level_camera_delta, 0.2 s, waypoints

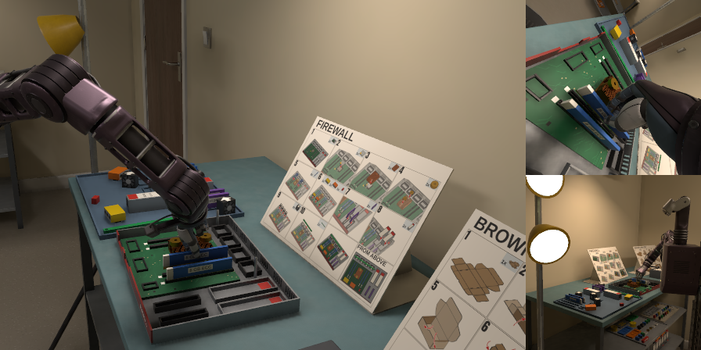R -115 499 902, 29 95 12, -39 0 92, 1, tips 13 32 104, 20 46 105, 5 46 105, -8 34 48, -18 34 44. Base. Camera 554, 1 34 94, 100 -4 0

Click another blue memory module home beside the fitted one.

R500506500501500499499t502514495i498493498m500493497r500500501l500500500
